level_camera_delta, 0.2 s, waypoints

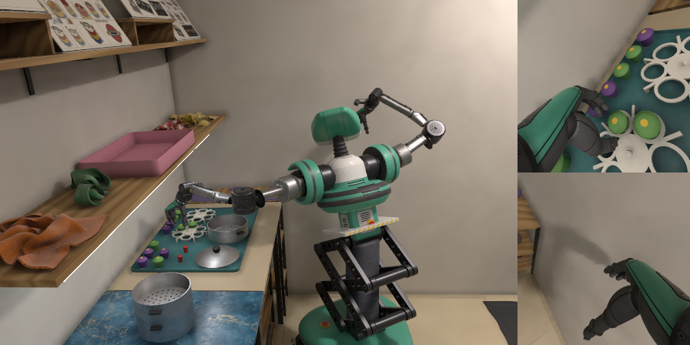R 502 541 2258, 0 100 1, -41 -1 91, 96, tips 15 -12 123, 21 106 124, 4 106 125, -13 107 122, -28 104 102. L -443 825 1856, -1 100 0, 83 0 -55, 49, tips 15 -14 125, 24 -78 126, 7 -78 126, -10 -41 60, -21 -40 56. Base. Camera 885, -2 31 95, 100 8 0

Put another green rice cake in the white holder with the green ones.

R500500500 L477492460501490500504t500501500i500497500m500498500r500500504l500500502 B500500500
